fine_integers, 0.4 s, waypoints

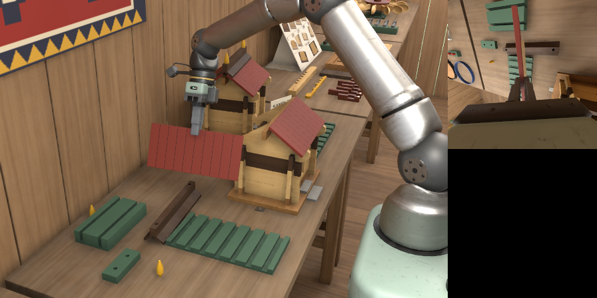R 599 -134 242, -4 38 -93, 9 -92 -38, 7. Base. Camera 74 950 787, 34 -83 -45, -92 -39 1
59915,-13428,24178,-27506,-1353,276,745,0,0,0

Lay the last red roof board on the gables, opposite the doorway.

55633,-18938,26246,-25860,4805,-1232,45,1,-24,0
